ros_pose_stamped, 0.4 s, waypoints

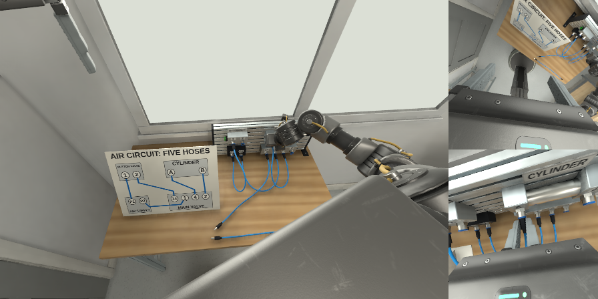R 514 -488 159, 46 -19 -87, -38 -92 0, 13. L 451 80 677, 0 0 -100, 0 -100 0, 110. Base. Head -27 51. Camera 119 -36 808, 56 -29 -78, -46 -89 0
right_pose: {position: {x: 0.5137, y: -0.4879, z: 0.1589}, orientation: {x: 0.947, y: -0.189, z: 0.254, w: 0.050}}
right_gripper: {position: 0.0128}
left_pose: {position: {x: 0.4510, y: 0.0804, z: 0.6774}, orientation: {x: -1.000, y: 0.000, z: 0.001, w: 0.000}}
left_gripper: {position: 0.1100}
base: {forward: 0.0000, left: 0.0000, turn_left: 0.000}
head: {pan: -0.472, tilt: 0.890}

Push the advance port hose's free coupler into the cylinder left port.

right_pose: {position: {x: 0.5119, y: -0.4870, z: 0.1589}, orientation: {x: 0.949, y: -0.186, z: 0.250, w: 0.051}}
right_gripper: {position: 0.0258}
left_pose: {position: {x: 0.4501, y: 0.0821, z: 0.6775}, orientation: {x: -1.000, y: 0.000, z: 0.000, w: 0.000}}
head: {pan: -0.471, tilt: 0.888}
